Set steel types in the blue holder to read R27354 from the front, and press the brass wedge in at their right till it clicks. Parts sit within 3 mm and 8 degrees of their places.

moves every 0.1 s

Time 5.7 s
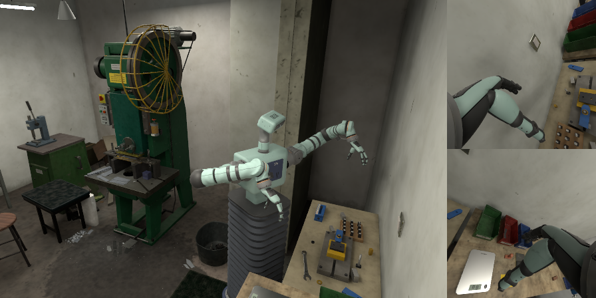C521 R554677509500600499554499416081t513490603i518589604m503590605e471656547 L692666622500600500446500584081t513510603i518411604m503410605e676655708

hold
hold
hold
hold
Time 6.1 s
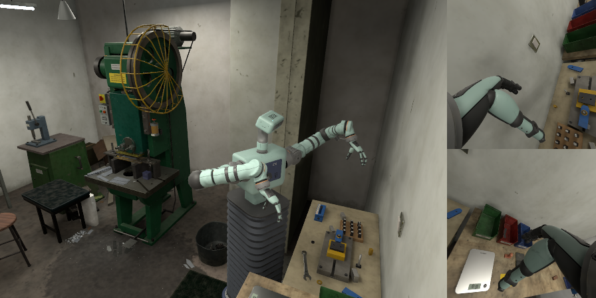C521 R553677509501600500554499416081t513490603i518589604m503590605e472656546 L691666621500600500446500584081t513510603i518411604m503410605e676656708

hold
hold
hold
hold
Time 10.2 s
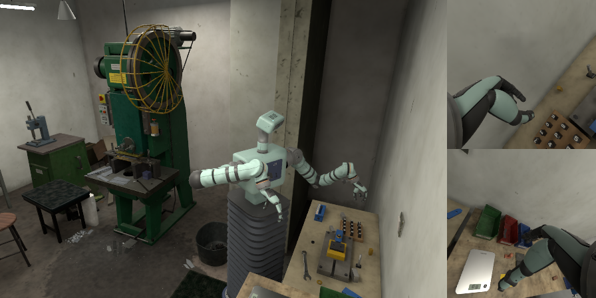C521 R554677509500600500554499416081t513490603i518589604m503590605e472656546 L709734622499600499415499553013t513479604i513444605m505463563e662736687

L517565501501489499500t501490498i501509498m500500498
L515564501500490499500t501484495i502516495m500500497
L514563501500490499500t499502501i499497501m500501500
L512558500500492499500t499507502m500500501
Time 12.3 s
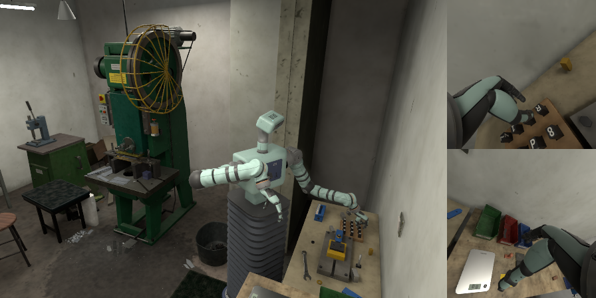C521 R554677509500600500554499416081t513490603i518589604m503590605e472656546 L720781623500600500405500531012t512478604i513444605m505464562e649744686

L500508500
L500515499
L500520498
L500523498
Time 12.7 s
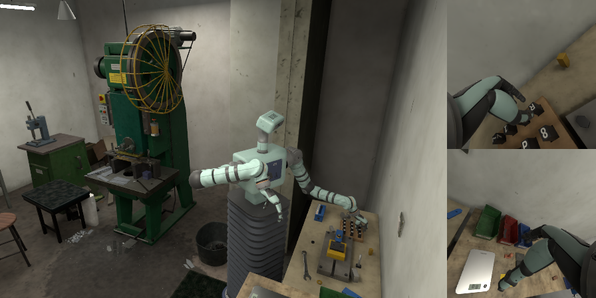C521 R554677509500600500554499416081t513490603i518589604m503590605e472656546 L720788622500600500405500531012t512478604i513444605m505464562e649745685

L500521500
L499515501
L499508501
hold
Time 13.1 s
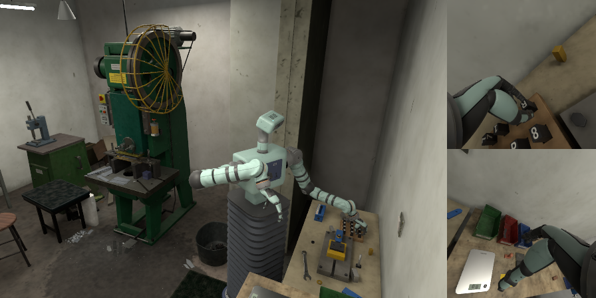C521 R554677509500600500554499416081t513490603i518589604m503590605e472656546 L720793622500600500405500531012t512478604i513444605m505464562e648745684

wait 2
Lt500495500i500505500
hold
Lt500495500i500505500
Li501504499
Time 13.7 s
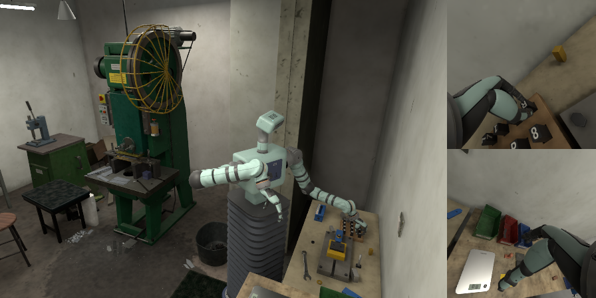C521 R554677509500600500554499416081t513490603i518589604m503590605e472656546 L720793622500600500405500531006t512474605i513447606m505464562e648745684

Lt501493498i501508498m500500498
Lt501488496i502512496m500500497
L499497501
L499491501t501487496i502512496m500500497
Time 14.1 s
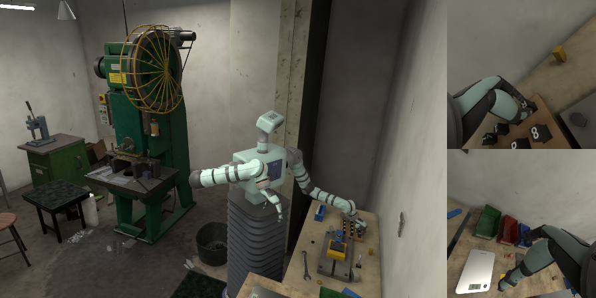C521 R554677509500600500554499416081t513490603i518589604m503590605e472656546 L720793622500600500405500531004t513473604i513449605m505463560e648745684

L500482501
L500472500t501488496m500500497
L498470502500502499500
L497473507500506500500t501489496i502511496m500500497e506493514
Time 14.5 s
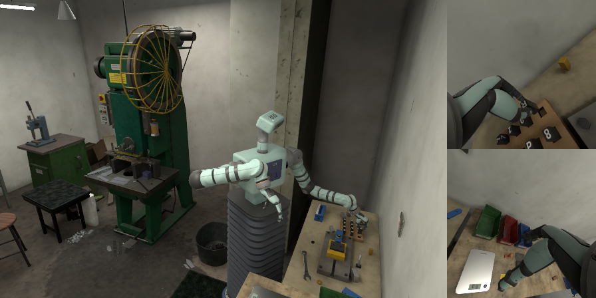C521 R554677509500600500554499416081t513490603i518589604m503590605e472656546 L720782622500600500405501532004t513472604i513449605m505463557e649745686

L494483516500516500500t501489497
L490494526500528500500m500500498
L486501535500537501500m500500498
L483503541500544501500t502488496e507463557
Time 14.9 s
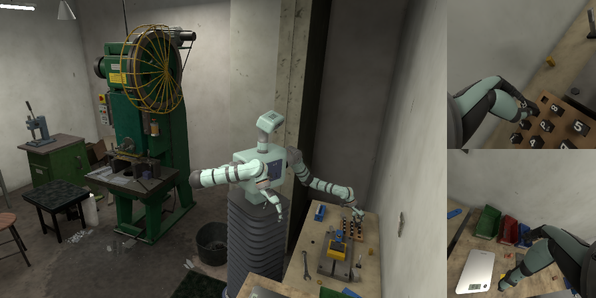C521 R554677509501600500554499416081t513490603i518589604m503590605e472656546 L716777632500600501425500566004t512473604i513449605m505463554e652736705

L483504543500547500500e506461549
L484503543499547500500m500499499e505467535
L483503543500547501500e504475523
L483503542500547501500e505482513
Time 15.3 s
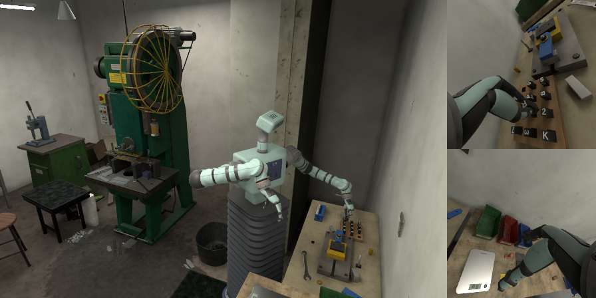C521 R554677509501600499554499416081t513490603i518589604m503590605e472656546 L708778651501600501486499599004t513472604i513449605m505462553e653722721

L483503542500547501500e506487506
L483503542500547501500
L483503543500547501500
L483503543500547501500
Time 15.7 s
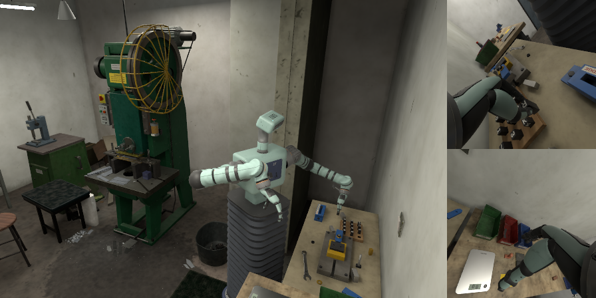C521 R554677509501600500554499416081t513490603i518589604m503590605e472656546 L701779670501600500555500583004t513472604i513449605m505462553e656717723

L483503543501547500500
L483504543501547500500
L482504543501547501500
L482503543501548501500
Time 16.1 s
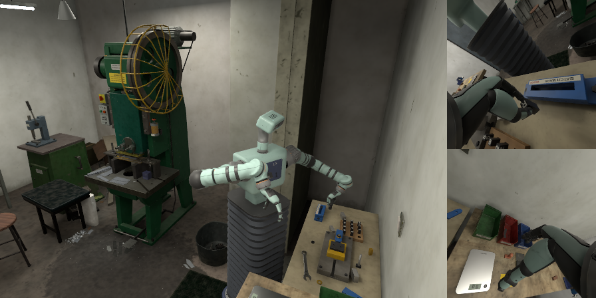C521 R554677509500600499554499416081t513490603i518589604m503590605e472656546 L693780688501600499596500527004t513472604i513449605m505462553e658711725

L483503541501545500500
L484503537501541500500
L487503530501533500500e487499511
L491502520501522500500e489501508
